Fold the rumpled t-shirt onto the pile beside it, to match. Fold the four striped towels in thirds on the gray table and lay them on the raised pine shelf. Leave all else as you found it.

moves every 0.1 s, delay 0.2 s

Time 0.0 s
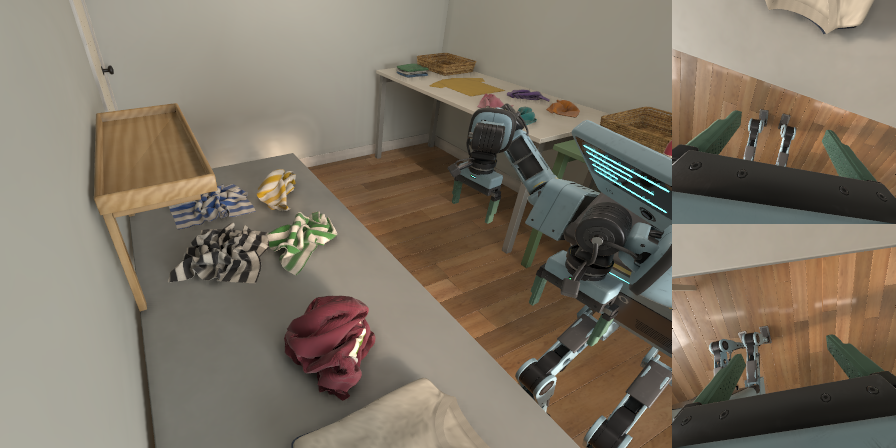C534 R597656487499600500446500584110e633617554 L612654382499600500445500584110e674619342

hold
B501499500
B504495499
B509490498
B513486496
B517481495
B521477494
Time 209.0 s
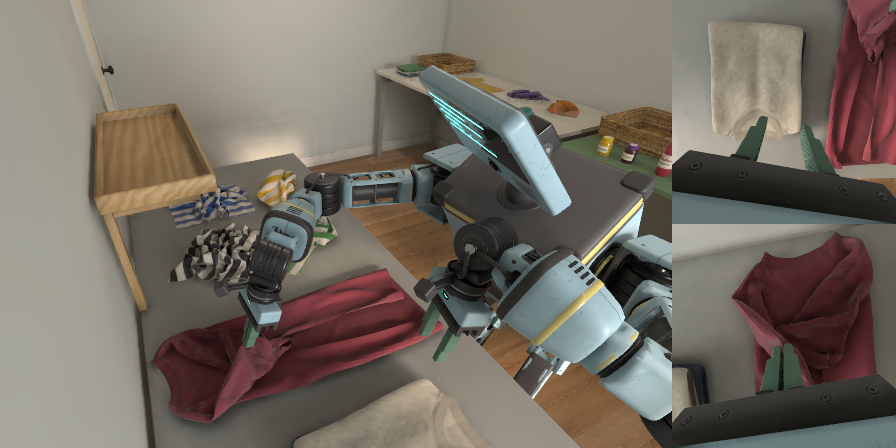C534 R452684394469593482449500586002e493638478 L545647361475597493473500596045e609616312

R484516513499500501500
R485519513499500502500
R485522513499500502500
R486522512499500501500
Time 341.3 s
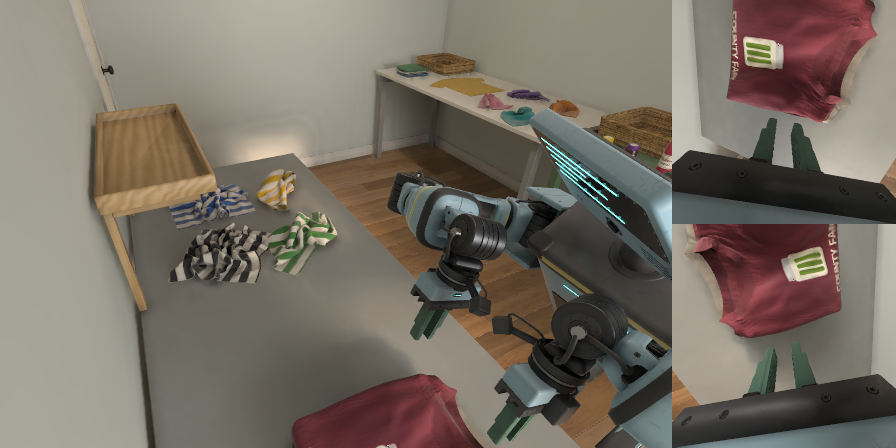C534 R541653375467593486415464461021e546625455 L563653326466593485585537538021e630622279

B501485500
B501483500
B501481500
B501479500
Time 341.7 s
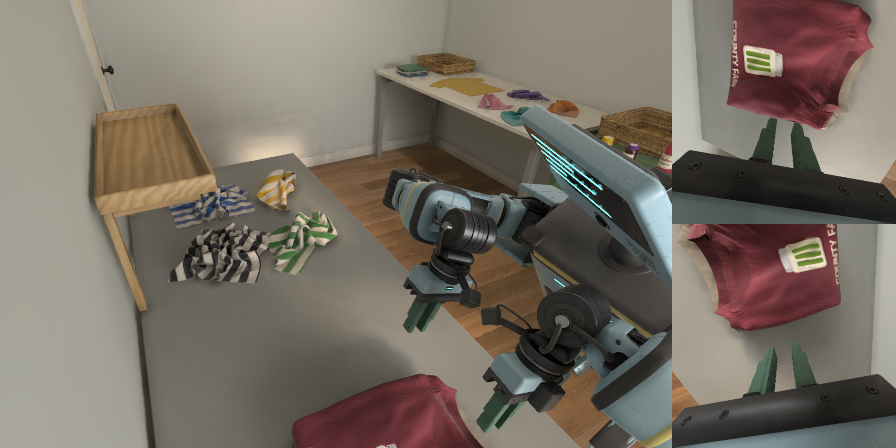C534 R539653380467593486415464461021e543625461 L560653331466593485585537538021e626622284

B502478500
B502476500
B502475500
B502473500
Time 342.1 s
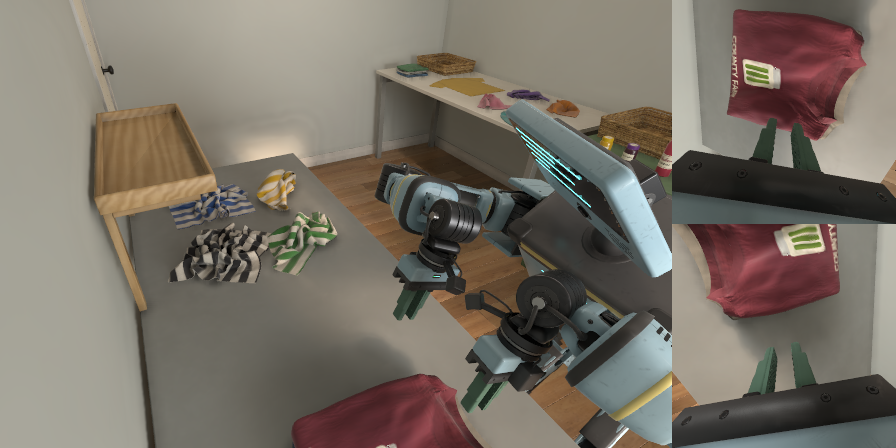C534 R534653388467593486415464461021e538625469 L556653339466593485585537538021e622622293

B502472500
B502470500
B502469500
B502468500
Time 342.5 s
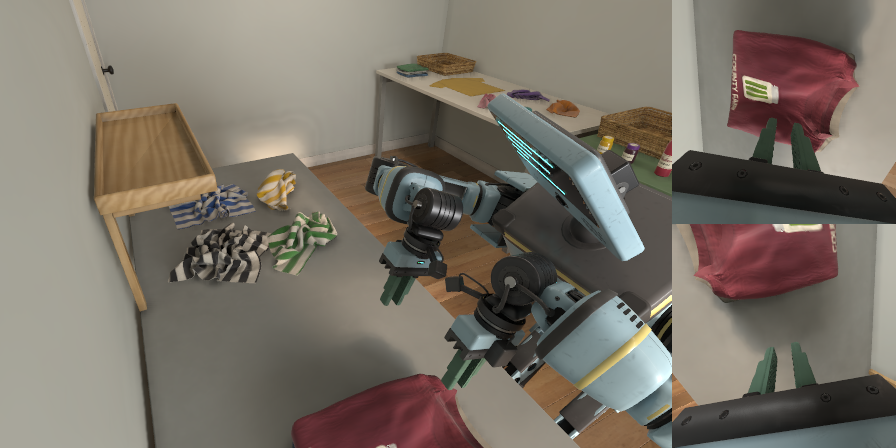C534 R528653399467593486415464461021e532625480 L550653350466593485585537538021e616622303

B502467500
B503465500
B503464500
B503463500
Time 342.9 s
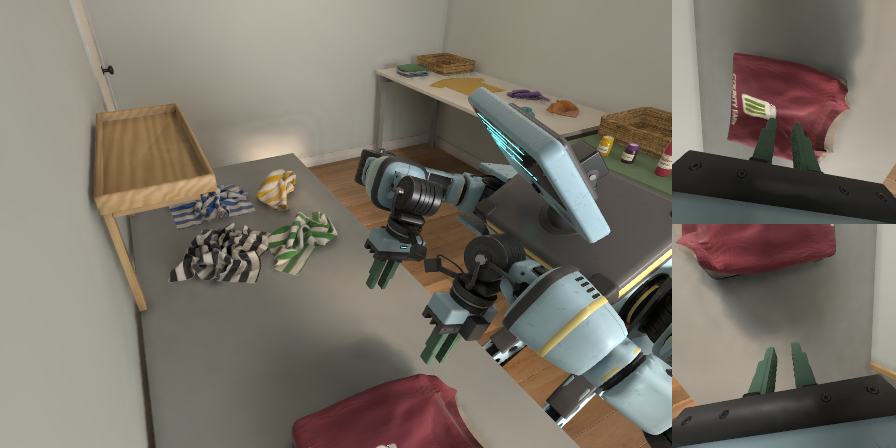C534 R522653411467593486415464461021e525625492 L544653362466593485585537538021e609622316

B503462500
B503462500
B502462500
B502460500
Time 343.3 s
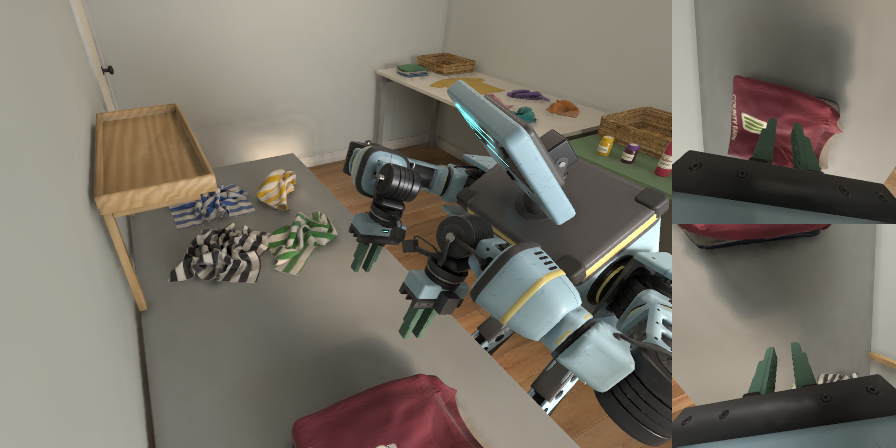C534 R514653425467593486415464461021e517625507 L536653376466593485585537538021e601622330

B503459500
B503460500
B503459500
B503459500
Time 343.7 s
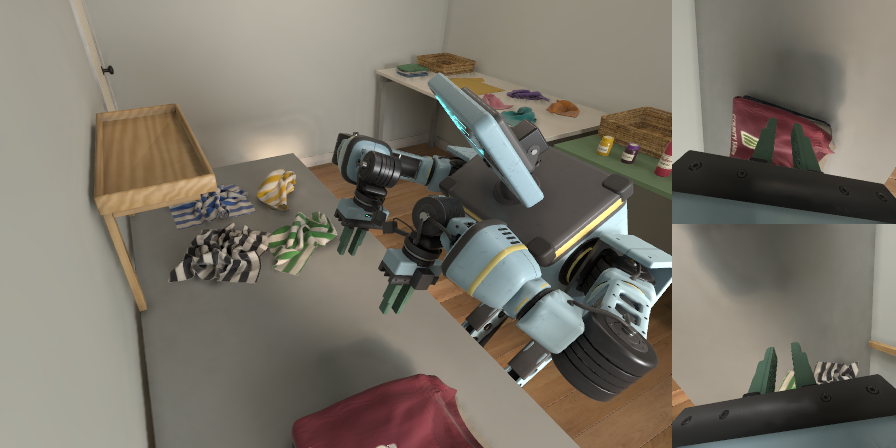C534 R505653440467593486415464461021e509625522 L527653391466593485585537538021e593622345

B503459500
B503459500
B503458500
B503459500
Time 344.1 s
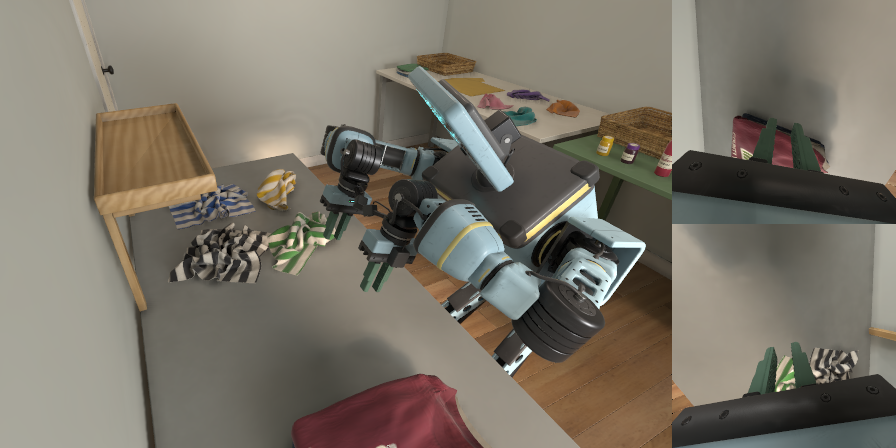C534 R497653456467593486415464461021e500625537 L519653407466593485585537538021e584622361

B503459500
B503460499
B503460500
B503460500
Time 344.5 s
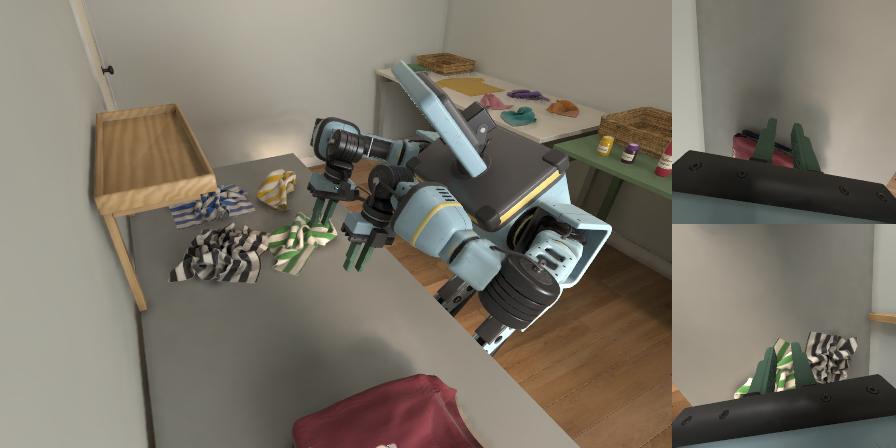C534 R488653471467593486415464461021e492625553 L510653422466593485585537538021e575622376

B503461500
B503462500
B503462500
B503463500
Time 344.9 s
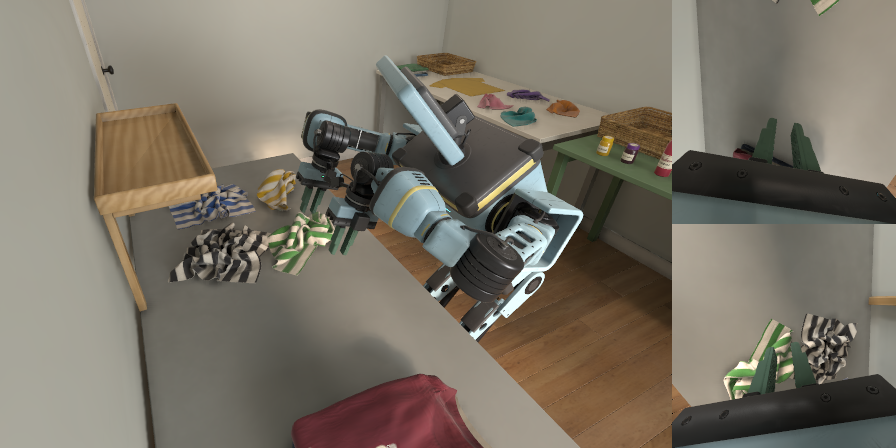C534 R480653486467593486415464461021e483625568 L501653437466593485585537538021e567622391

B502464500
B502465500
B502467500
B503468500
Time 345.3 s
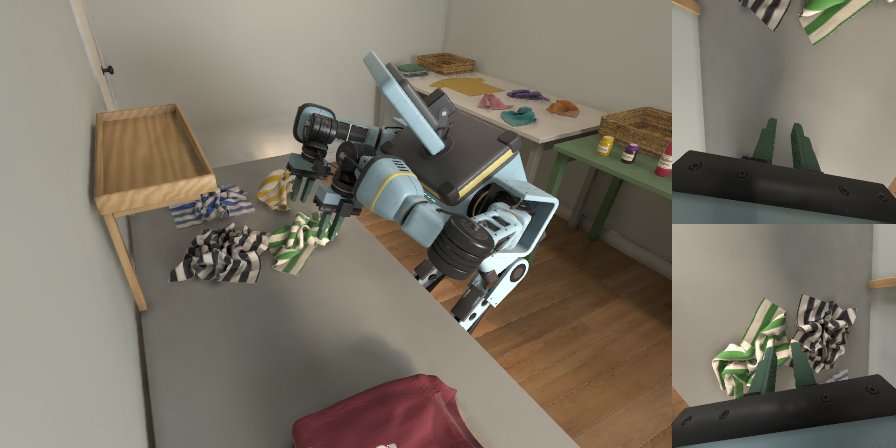C534 R472653500467593486415464461021e476625581 L494653451466593485585537538021e559622405

B503469500
B502470500
B502471500
B502472500
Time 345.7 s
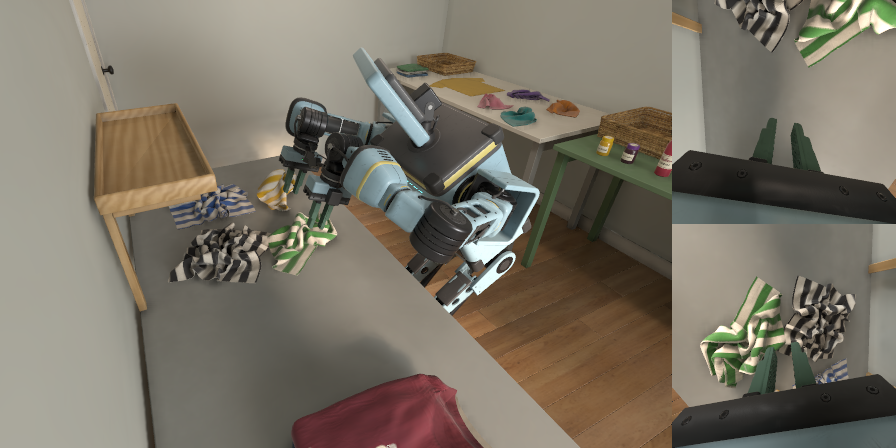C534 R465653512467593486415464461021e469625593 L487653463466593485585537538021e553622416

B502474500
B502476500
B502478500
B501479500
